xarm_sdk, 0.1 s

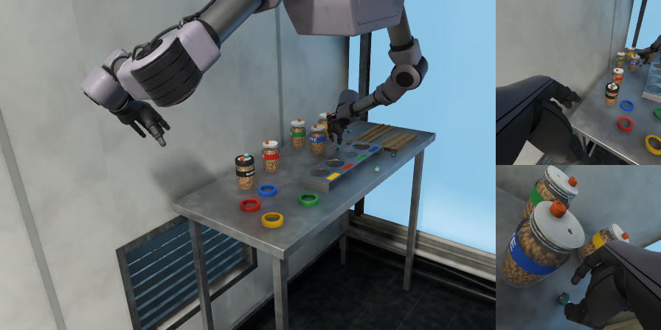R 325 -511 46, -5 -13 -99, 85 -53 3, 16, tips 15 25 124, 22 68 125, 5 43 74, -11 40 66, -27 38 59. L 351 331 321, -32 -38 -87, -77 64 0, 96, tips 15 12 123, 26 -105 124, 5 -106 125, -16 -106 122, -40 -102 103. Base. Camera -558 982 687, 63 -67 -39, -75 -66 -7
right.set_servo_cartesian([324.9, -511.2, 46.1, 178.3, 7.7, 57.9])
right.set_gripper_position(140)
right.move_thumb(14.7, 25.1, 124.0)
right.move_index(22.4, 68.2, 125.5)
right.move_middle(5.0, 43.5, 74.0)
right.move_ring(-11.3, 40.3, 65.8)
right.move_little(-27.1, 37.7, 59.5)
left.set_servo_cartesian([351.0, 330.7, 320.9, 179.8, -29.9, -129.8])
left.set_gripper_position(850)
left.move_thumb(15.1, 12.0, 123.1)
left.move_index(25.9, -105.4, 124.4)
left.move_middle(5.0, -106.2, 125.3)
left.move_ring(-16.1, -106.3, 121.7)
left.move_little(-39.7, -102.0, 103.2)
base.move(0.0, 0.0, 0.0)

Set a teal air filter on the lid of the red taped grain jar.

right.set_servo_cartesian([324.9, -511.0, 45.2, 178.3, 7.7, 57.9])
right.set_gripper_position(141)
right.move_index(22.0, 68.3, 125.4)
right.move_middle(5.0, 43.5, 74.1)
right.move_ring(-11.3, 40.2, 65.9)
right.move_little(-27.2, 37.6, 58.9)
left.set_servo_cartesian([351.2, 330.6, 321.0, 179.8, -29.9, -129.8])
left.move_thumb(15.0, 11.9, 123.1)
base.move(0.0, -0.1, 0.0)
